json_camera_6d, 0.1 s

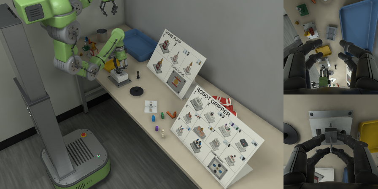R -139 -176 1720, 2 73 68, -59 -54 60, 23, tips 18 -18 147, 18 20 147, -18 5 143, -18 -7 143. L -231 -583 1826, 1 74 68, 93 -25 26, 40, tips 18 28 146, 18 -28 146, -18 -28 146, -18 28 147. Base. Camera 1124, -1 -74 -68
{"right": {"position": [-0.139, -0.176, 1.720], "rotation": [-0.806, 0.414, -0.423, -0.592, -0.540, 0.598], "gripper": 0.023, "thumb": [0.018, -0.018, 0.147], "index": [0.018, 0.020, 0.147], "middle": [-0.018, 0.005, 0.143], "ring": [-0.018, -0.007, 0.143]}, "left": {"position": [-0.231, -0.583, 1.826], "rotation": [-0.362, -0.629, 0.688, 0.932, -0.249, 0.263], "gripper": 0.040, "thumb": [0.018, 0.028, 0.146], "index": [0.018, -0.028, 0.146], "middle": [-0.018, -0.028, 0.146], "ring": [-0.018, 0.028, 0.147]}, "base": [0.000, 0.000, 0.000]}

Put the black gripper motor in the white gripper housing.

{"right": {"position": [-0.139, -0.168, 1.727], "rotation": [-0.806, 0.413, -0.424, -0.592, -0.541, 0.598], "gripper": 0.008, "thumb": [0.018, -0.005, 0.142], "index": [0.018, 0.001, 0.140], "middle": [-0.018, 0.000, 0.140], "ring": [-0.018, -0.003, 0.141]}, "left": {"position": [-0.232, -0.583, 1.825], "rotation": [-0.362, -0.629, 0.688, 0.932, -0.248, 0.264], "gripper": 0.040, "thumb": [0.018, 0.027, 0.146], "index": [0.018, -0.028, 0.146], "middle": [-0.018, -0.028, 0.146], "ring": [-0.018, 0.028, 0.146]}, "base": [0.000, 0.000, 0.000]}
